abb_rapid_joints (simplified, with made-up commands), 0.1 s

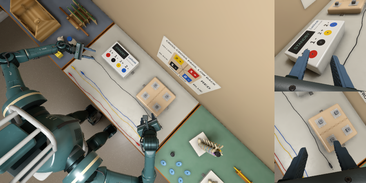R joints 44 60 -19 120 -96 95 -27, 438 -264 314, 36 35 -87, 90 -36 23, 53. L joints 31 75 -56 93 -24 32 -126, 492 317 139, 56 -72 -41, -81 -36 -47, 43. Torso joints 449. Base. Camera 410 -205 1177, 11 10 -99, 70 -71 0
T_ROB_R: MoveAbsJ [44.2,60.5,-18.9,120.4,-95.7,95.1,-27.0], v10, fine, tool0;
T_ROB_R: g_MoveTo 53.4;
T_ROB_L: MoveAbsJ [30.7,75.4,-56.3,93.0,-24.1,32.3,-126.5], v10, fine, tool0;
T_ROB_L: g_MoveTo 42.9;
Set_torso [449.4];
Set_base [0.0,0.0,0.0];

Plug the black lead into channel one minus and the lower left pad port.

T_ROB_R: MoveAbsJ [48.1,58.0,-27.3,119.5,-104.9,99.8,-27.2], v400, fine, tool0;
T_ROB_R: g_MoveTo 48.1;
T_ROB_L: MoveAbsJ [40.6,72.5,-63.7,86.4,-38.4,43.7,-112.4], v400, fine, tool0;
T_ROB_L: g_MoveTo 33.3;
